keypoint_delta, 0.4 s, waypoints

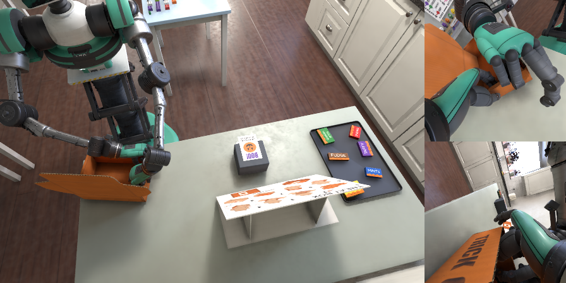R -274 878 428, 49 80 -36, 83 -31 46, 88, tips 16 -6 124, 23 97 126, 6 97 125, -10 40 67, -21 40 59. L -287 879 355, 7 100 -6, 100 -7 1, 16, tips 15 -44 124, 23 -75 125, 6 -75 124, -10 -44 57, -22 -42 51. Base. Camera 927, -3 86 52, 100 4 0

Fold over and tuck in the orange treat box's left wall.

R504504498521495509491502496t495523502i500500500m500499499r500500500l499500499 L501514498483501505513499505t506463478i499513497m499514496r500501499l500500500 B500500500
